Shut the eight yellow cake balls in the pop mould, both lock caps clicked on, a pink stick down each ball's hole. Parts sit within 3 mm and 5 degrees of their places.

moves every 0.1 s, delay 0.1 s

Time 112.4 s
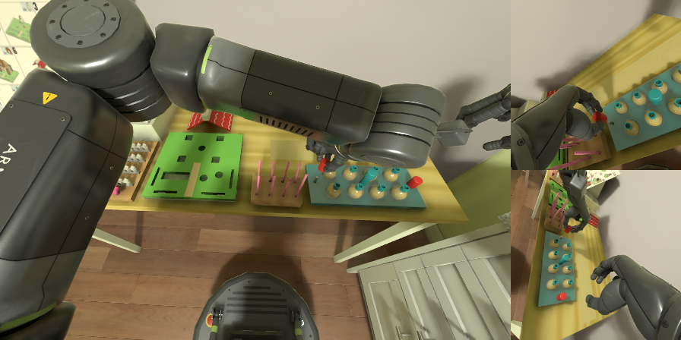C555 R599557308502599516419492558031t515524624i523569625m506570625r490540566l479539560e635544221 L538582311500600500502500400015t515467624i524437625m506438625r490457556l478458551e460523301

L499507498e503514503
hold
hold
Lt502490497
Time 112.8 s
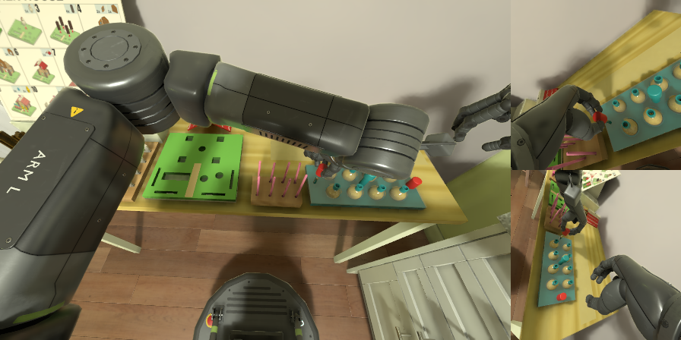C555 R599557308502599516419492558031t515524624i523569625m506570625r490540566l479539560e635544221 L538584311500600500502500400015t515467624i524437625m506438625r490457556l478458551e460527302

hold
hold
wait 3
L498499499
L497499499
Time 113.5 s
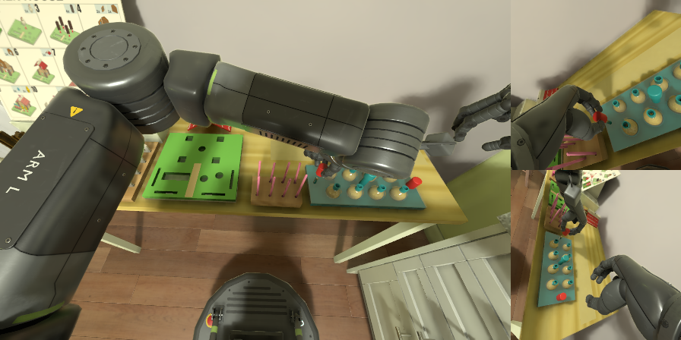C555 R599557308502599516419492558031t515524624i523569625m506570625r490540566l479539560e635544221 L538584311500600500502500400015t516467624i524437625m506438625r490457556l478458551e460526302

hold
hold
hold
L499504499502500501500
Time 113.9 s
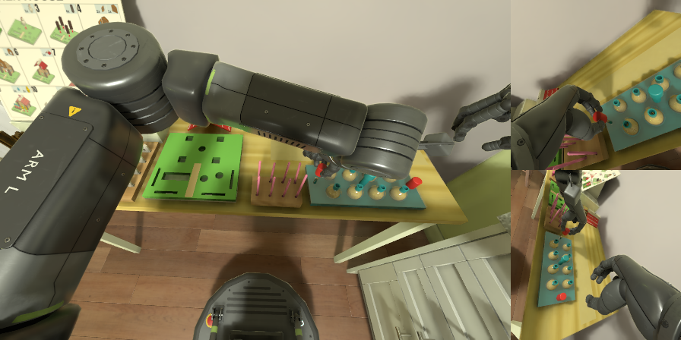C555 R599557308502599516419492558031t515524624i523569625m506570625r490540566l479539560e635544221 L537584311500600500502500400015t516467624i524437625m506438625r490457556l478458551e460527302

L498509498503500501500
L498512497504500501500
L498512497e504513502
L499512498e503517503
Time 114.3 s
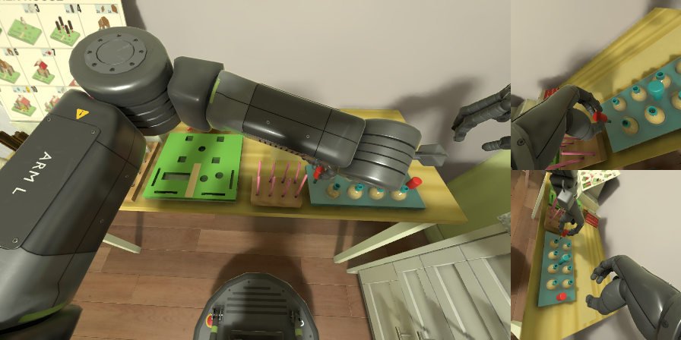C555 R599557308502599516419492558031t515524624i523569625m506570625r490540566l479539560e635544221 L537588311499600504502504400015t516467624i524437625m506438625r490457556l478458551e461529302

L499512499e502520503
L499511500e502518502
L499510499e501516502
L499507499e502511501
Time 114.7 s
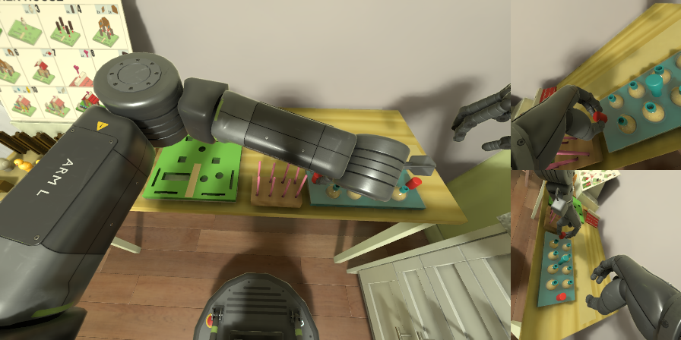C555 R599557308502599516419492558031t515524624i523569625m506570625r490540566l479539560e635544222 L537593311499600504502504400015t516467624i524437625m506438625r490457556l478458551e461536304

hold
hold
hold
hold
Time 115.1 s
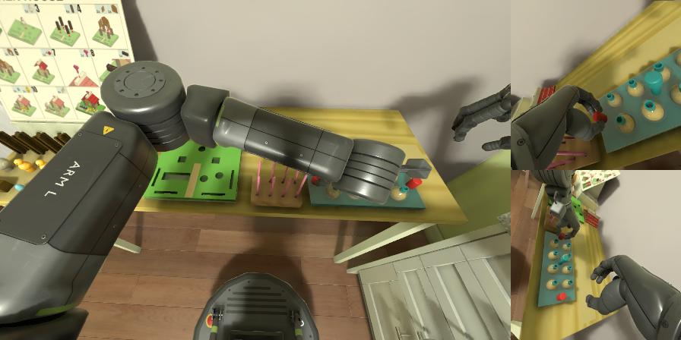C555 R599557308502599516419492558031t515524624i523569625m506570625r490540566l479539560e635544221 L537594311499600504502504400015t516467624i524437625m506438625r490457556l478458551e461537304

Lt502481493i498510497m500509496r500501501l500501501
Lt503470486i497516494m499515493
L499501499t504466484i497518493m499517492
L499503499t504466483i497520492m499517491r500499500
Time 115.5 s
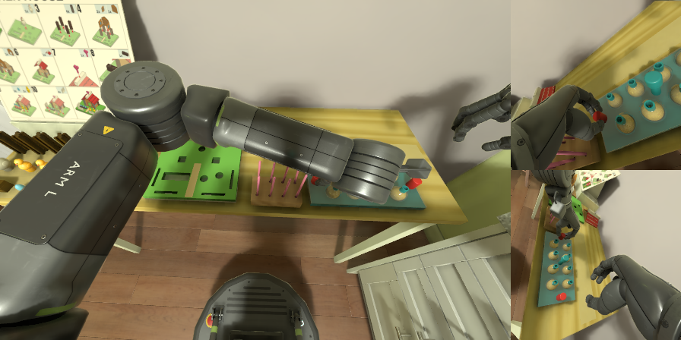C555 R599557308502599516419492558031t515524624i523569625m506570625r490540566l479539560e635544221 L537594311499600504502504400012t516465624i524437625m506439625r490458557l478459552e461537304

L499506500l501499499
L499507500r499499499e501510501
L499510500m500517492e502515501
L499512500e501518501
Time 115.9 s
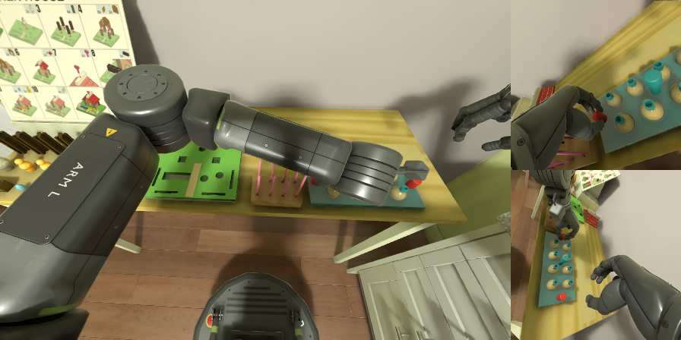C555 R599557308502599516419492558031t515524624i523569625m506570625r490540566l479539560e635544222 L537595311499600505502505400012t516466624i525439625m506439624r490457556l478458551e462539304

L499512500i495517493e500515501
Le502512500
hold
hold
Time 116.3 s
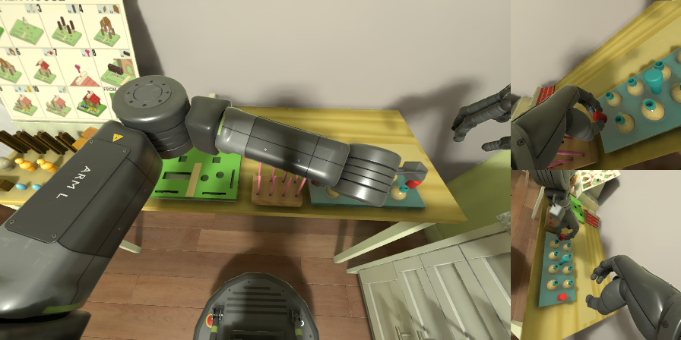C555 R600557308502599516419492558031t515524624i523569625m506570625r490540566l479539560e636544222 L537595312499600505503505400013t516466624i524438625m507439624r489457556l478458551e462542305

hold
L499505499
L499499499
L499497500
L499496500
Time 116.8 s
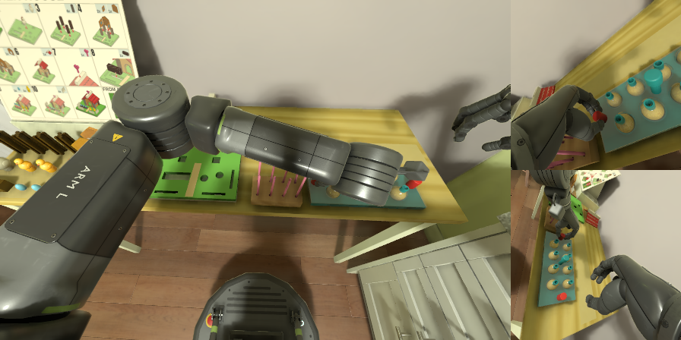C555 R600557308502599516419492559031t515524624i523569625m506570625r490540566l479539560e635544221 L537595311498600504502504400013t516466624i524438625m507439625r489457556l478458551e461542304

hold
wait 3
Rt500496501i500506502m500496498
Rt500485502i498517503m499484487
Rt500473501i496528501m499475469
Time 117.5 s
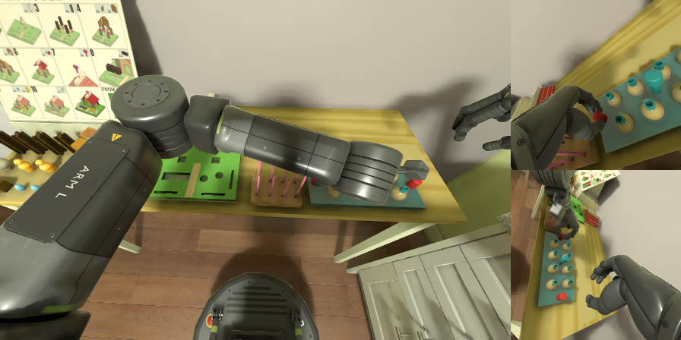C555 R599557308502599516419492558033t515522625i524573626m506568624r490540566l479539560e635544221 L537595311498600504502504400013t516466624i524438625m507439625r489457556l478458551e461542304

Rt500470498i495529497m500478460
Rt500478497i494519496m501490468
Ri495508497m501498480
hold
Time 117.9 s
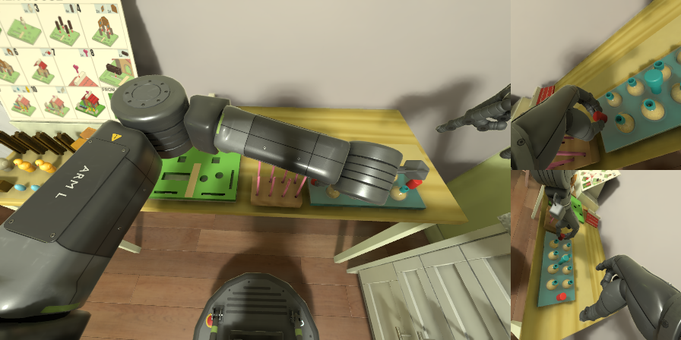C555 R599557308502599516419492558070t515489623i516605624m506543579r490540566l479539560e635544221 L537595311499600504502504400013t516466624i524438625m507439625r489457556l478458551e461542304

Rm500500495
hold
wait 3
Rt501503501i500492502 L499498499t502475490i498513496m499512494
Rt501508501i500486501 L499499499t500492498i499504499m500504499
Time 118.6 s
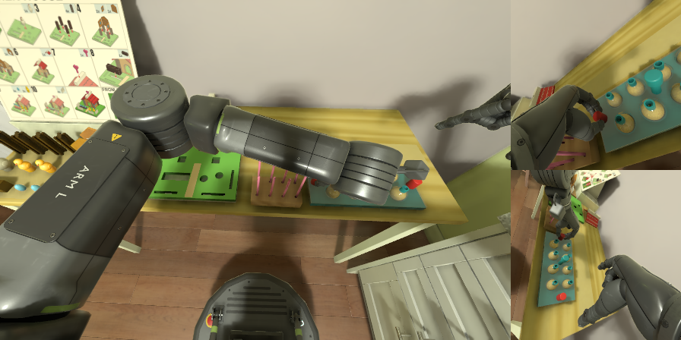C555 R599557308502599516419492558071t515488623i515605624m506543574r490540566l479539560e635544221 L537595311499600504502504400013t516466624i524438625m507439625r489457556l478458551e461542304

Rt500511501i500484497 Lt500501500i500499500m500499500
Rt500512500i500488493 L499499499t500501500m500499500
Rt500510496i500489485 L499494499t500501500i500498500m500498500
Rt500511490i501489486 L499486499t500501500i500498500m500498500
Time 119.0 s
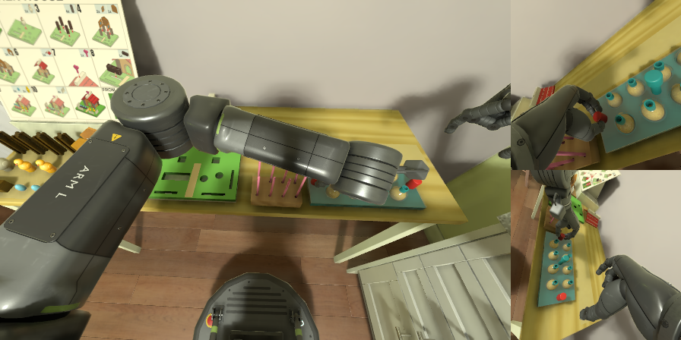C555 R599557308502599516419492558045t515503624i515583618m506543574r490540566l479539560e635544221 L537594311499600504502504400018t516469624i524436625m507437625r489457556l478458551e461541304

Rt500513483i501490490 L499472499t500506500i500494500m500493500r500501502l500501501e502480498
Rt500510486i501490496 L499460499t500508500i500494500m500493500r500502503l500502504e501462495
Rt501511491i501491499 L499449499t499506500i500496500m500495500r500502507l501503504e499447491
R498498499t501510497i501488500 L495445499i500499500r500500505l501501505e495441487
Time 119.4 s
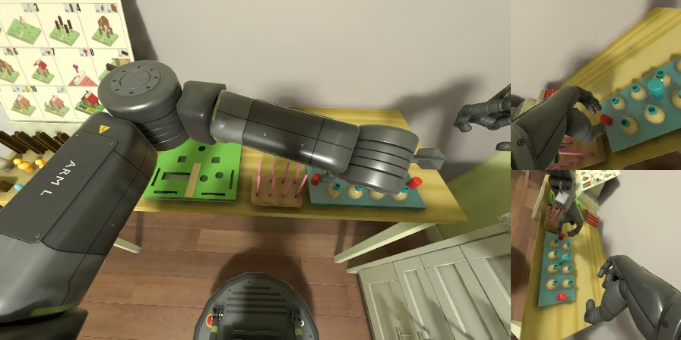C555 R599557308502599516419492558027t516516608i517572608m506543574r490540566l479539560e635544221 L537583311499600504502504400030t516475624i524430625m507431625r490458558l478460553e461529302

R493499499t502511499i501495500e500500499 L482449502r500500503e483447488
R486500499499499501500t501509500i501495500e500501504 L468456506500499500500r500500502l500500503e468452488
R472500500498499502500t501506500 L453471509499497500500r500500502e456468493
R460500500497499503500t500504500i500499500 L445484510499496500500r500500502l500500502e450484497
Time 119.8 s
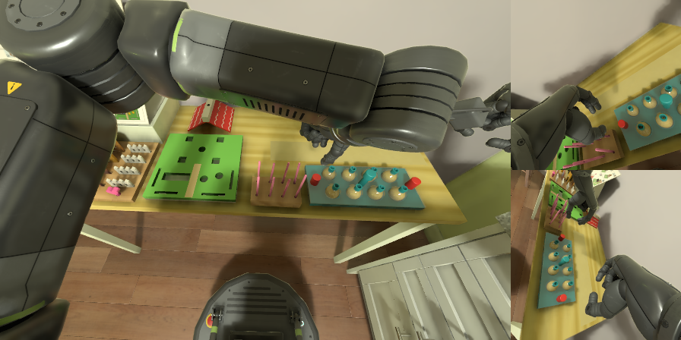C555 R596558308501599515419492558010t517528607i518564608m506543574r490540566l479539560e635544223 L529565313499600504503504400032t515477624i524430625m507430625r490459563l478461558e449511299

R449500500497499503500t500500498i501494498m500500499r500500499l500500499 L441493511499496500500e446498500
R444502500497499504500t500498500i500499500m500501500r500499500l501500500 L441496511499497500500r500501501l501500501e446503498
R442503500497499504500t500501500l500500501 L441496511499497500500e444503494
R442502500497499504500t501507498i501495498m500500499r500500499l500500499 L442496511499497500500r500501501
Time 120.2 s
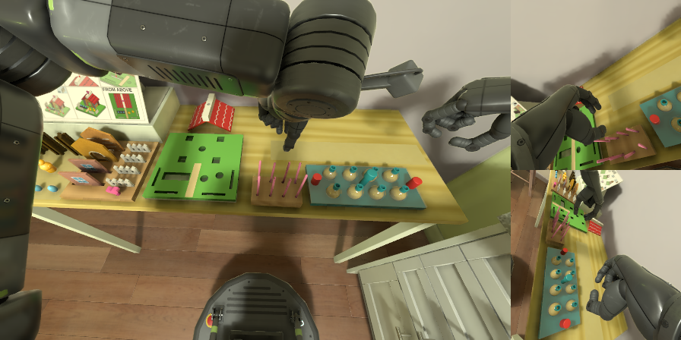C555 R577558308497599511419491557008t518529606i518560607m506543573r490540566l479539559e635542231 L508562317499600503508503400032t515477624i524430625m507430625r490459565l479461559e428511297

R441502499496498505500t500501500i500501500m500500501r500501500l499500500 L442495511500497500500
R440502499496498505500t500502499i500498499m500500501l500500499e493489535 L441496511499497500500
R440502500497498505500t500499501i499503501r500500501l500500501e490488536 L441496511499496500500
R440501500497499504500t500500501i499502501e487488540 L441496511499496500500
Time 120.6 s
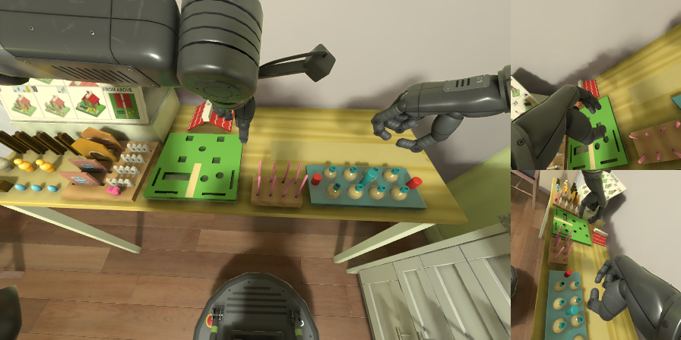C555 R555560308491599506418489556004t518533605i519560607m506544574r490541566l478539559e632538244 L486561321500600502512502401032t515477624i524430625m507430625r490460566l479461559e407514291

R442502500497499504500e485491541 L442496511500497500500
R442503500497499504500e482490542 L442495511500497500500
R442506500496499505500e478489542 L446495510499497500500
R445511500496498505500 L452496508499497500500
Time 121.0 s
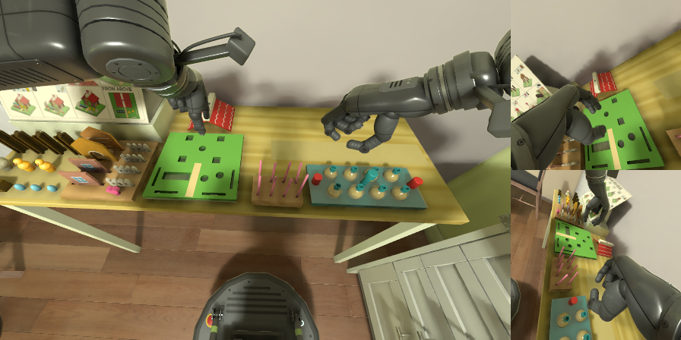C555 R533561308486599502418487555005t518533606i518562608m506544574r490540566l478539560e625534260 L464560326500600501516501401032t515477624i524430625m507430625r490460566l479461559e389519281

R457522499497499504500 L465497506
R472531499 L477498504
R486529499 L490498502500499500500
R496520499
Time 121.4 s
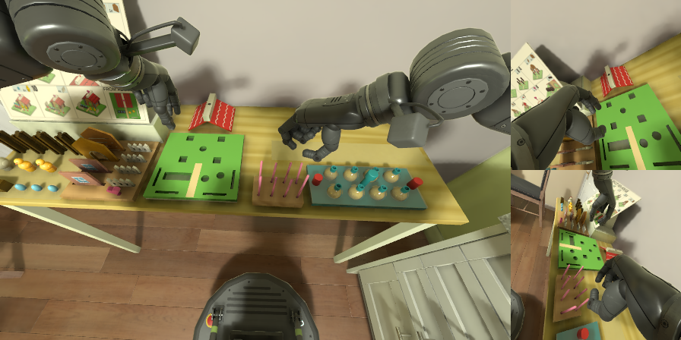C555 R518570308482598497418486555005t518533606i518562608m506544574r490540566l478539560e620536270 L452560328500600500518500402032t515477624i524430625m507430625r490460566l479461559e383522275

R500510499
hold
hold
hold
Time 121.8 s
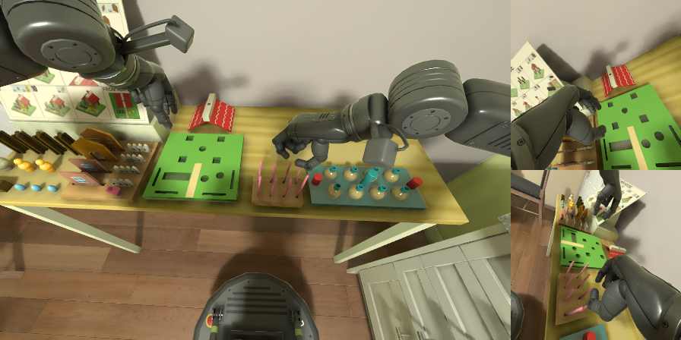C555 R517574308481598498418486555005t518533606i518562608m506544574r490540566l478539560e620537270 L451559328500600500519500402032t515477624i524430625m507430625r490460566l479461559e383522275

hold
hold
hold
L501499499
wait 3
R499503500
R498508501501500500500
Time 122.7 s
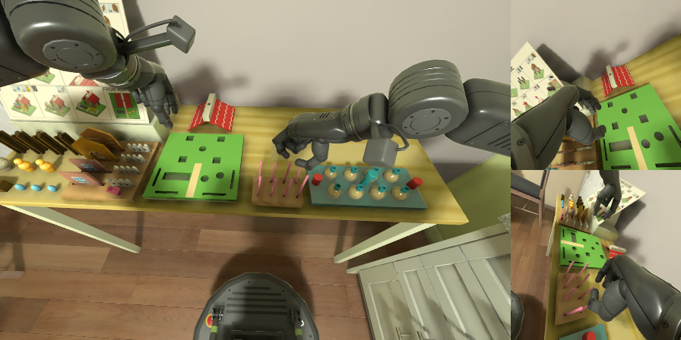C555 R517574308481598498418486555005t518533606i518562608m506544574r490540566l478539560e620537270 L452559328500600500519500402032t515477624i524430625m507430625r490460566l479461559e383522275

R498512501
R498513500t500503500i500497500
R499510500t500505500i501495500
R500506499
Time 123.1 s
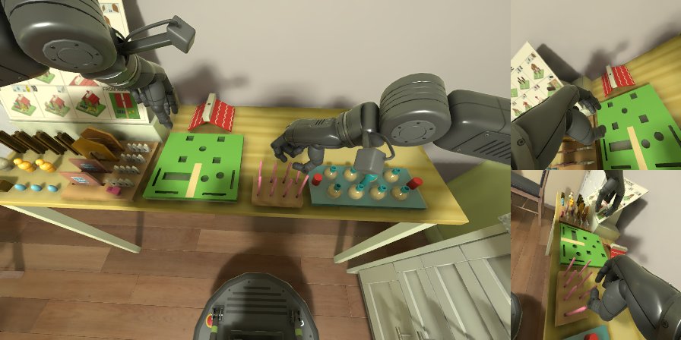C555 R516580309482598498418485555000t518536607i518558608m506544574r490540566l478539560e620539271 L452560328500600500519500402032t515477624i524430625m507430625r490460566l479461559e383522275

R500502499i501495500
R500500499i500495500
Ri500495500
Rt500497499i500499499
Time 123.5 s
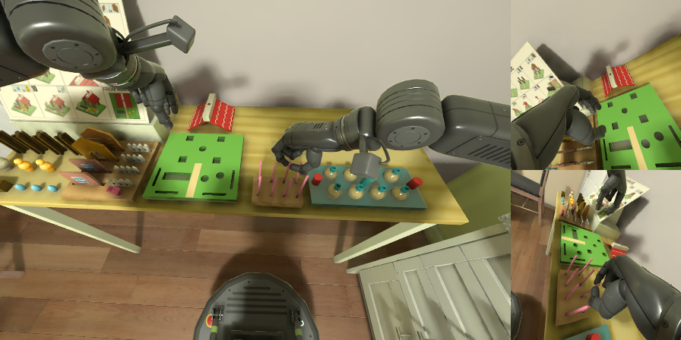C555 R516580309481598498418485555000t518537607i519554608m506544574r490540566l478539560e620540271 L452559328500600500519500402032t515477624i524430625m507430625r490460566l479461559e383522275

Rt500500498i500499498m500500498r500500498l501500498
Rm500500497r500500497
Rt500502499i500498499m500500497l501500497
Rm500500497r500500497
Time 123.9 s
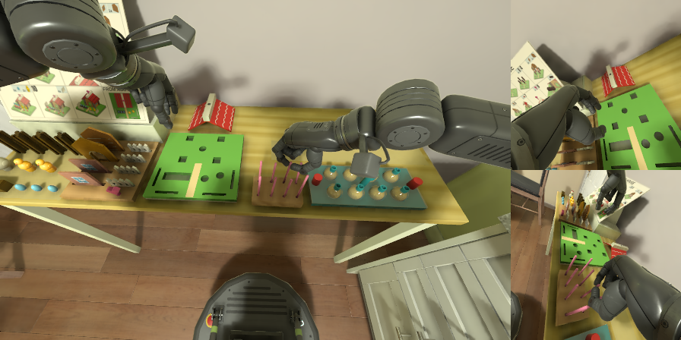C555 R516580309481598498418485555000t518536605i519554607m506544571r490540564l479539557e620540271 L452560328500600500519500402032t515477624i524430625m507430625r490460566l479461559e383522275

Rm500500497l500501498
R500498498m500500497r500501498l500501498
Rr500501498
Rt500502500
Rm500500499l500500499
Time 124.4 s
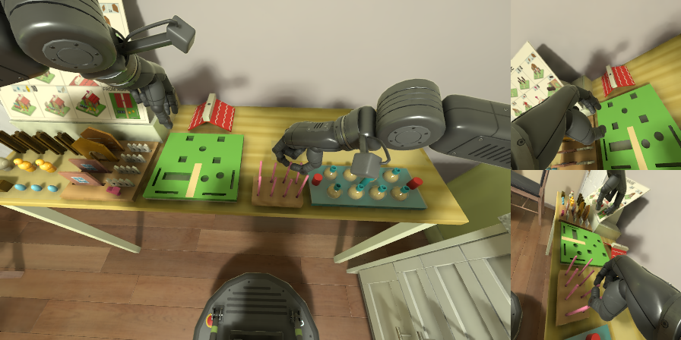C555 R516580309481598498418485555000t518536605i519553607m506544568r490541561l479540555e620540271 L452559328500600500519500402032t515477624i524430625m507430625r490460566l479461559e383522275

Ri500498500r500501499
hold
R500496499
R500491499t500503499i500497499
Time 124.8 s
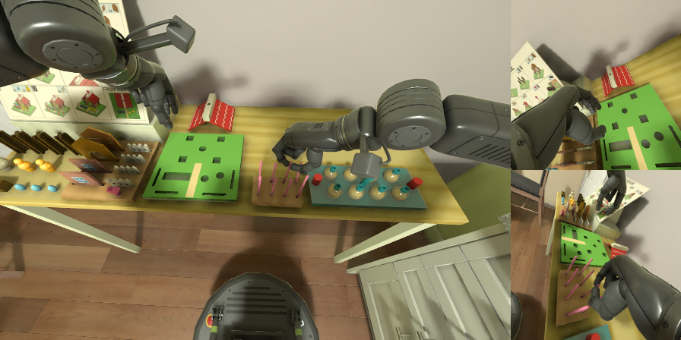C555 R516580309481598498418485555000t517537606i519553608m506544567r490542560l478540554e620540271 L452560328500600500519500402032t515477624i524430625m507430625r490460566l479461559e383522275

R500481499e501491499
R501470499e499485499
R501459499499501500500e498480499
R500448499499502500500
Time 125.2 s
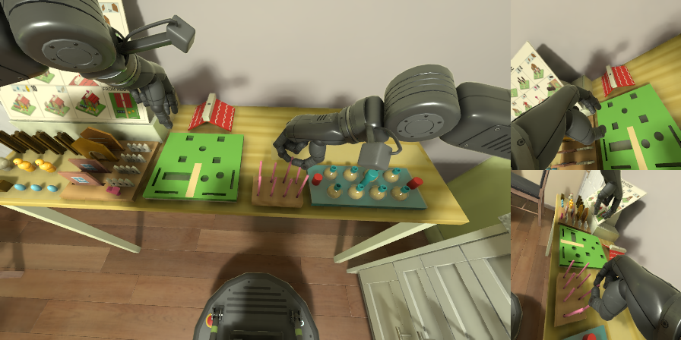C555 R517570309481598498418485555000t517537606i519553608m506544567r490542560l478540554e619535270 L452559328500600500519500402032t515477624i524430625m507430625r490460566l479461559e383522275

R501443499499503500500
R504440500499503499500
R515448500499503499500
R532460502499503499500e509491483
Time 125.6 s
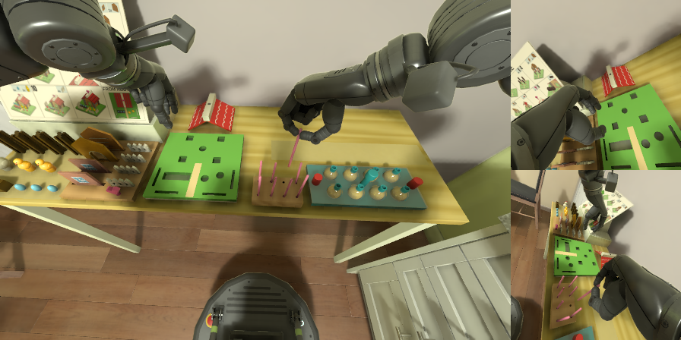C555 R519548309482598498420487559000t517537606i519553608m506544567r490542560l478540554e618526270 L452559328500600500519500402032t515477624i524430625m507430625r490460566l479461559e383522275

R547476504499504500500e520503472
R556489505e523512468
R559497505500503499500e522515467
R560500505499503499500e520516467
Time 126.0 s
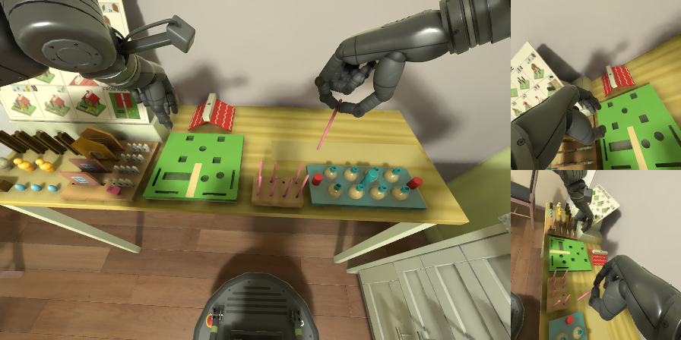C555 R535542311482598498422487562000t517537606i519553608m506544567r490542560l478540554e626529258 L452559328500600500519500402032t515477624i524430625m507430625r490460566l479461559e383522275

R559499505499503499500e516513470
R558499505499503499500
R559499506
R558500505499503499500
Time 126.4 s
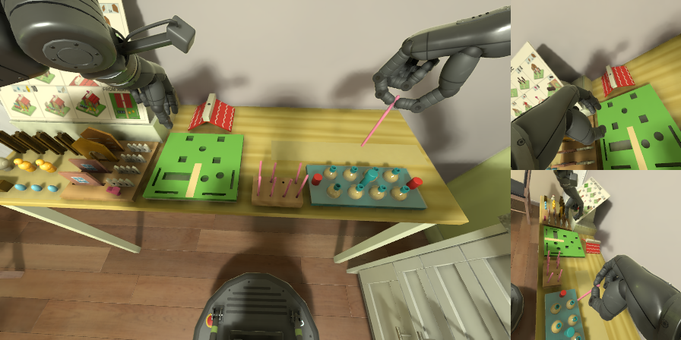C555 R561543314483598498425488565000t517537606i519553608m506544567r490542560l478540554e631535247 L452560328500600500519500402032t515477624i524430625m507430625r490460566l479461559e383522276

R558501506499503499500
R557503505499504498500
R551513504
R539529503
